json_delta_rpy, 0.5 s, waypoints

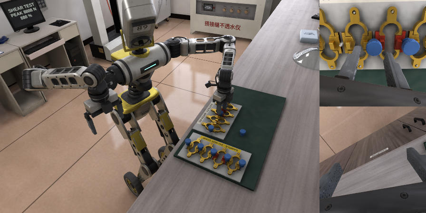R 292 -362 297, 0 0 -100, 0 100 0, 110. L 412 208 77, 0 0 -100, -3 100 0, 40. Base. Camera 934 -608 881, -61 48 -63, 66 74 -8

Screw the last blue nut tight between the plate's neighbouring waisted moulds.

{"right": {"position": {"x": 0.2, "y": 0.0, "z": -0.1}}, "left": {"position": {"x": 47.3, "y": -7.3, "z": -0.7}, "rotation": {"roll": 0.0, "pitch": 0.1, "yaw": 50.1}}}
